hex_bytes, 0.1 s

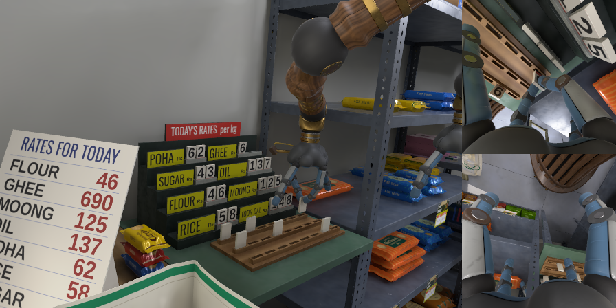R 604 255 928, 0 100 0, -98 0 -19, 195, tips 0 -110 179, 109 0 179, 0 109 179, -109 0 179. L 255 354 1114, 0 100 0, -67 0 74, 3, tips 0 11 179, 136 0 166, 0 -12 179, -136 0 166. Base. Camera 436, 1 20 98, 100 -7 0

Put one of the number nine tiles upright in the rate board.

80080080080080080000080080080080080080080080080080080080080083570F7F87FC722FFF8008008007EA80080F800800800819800814800800800
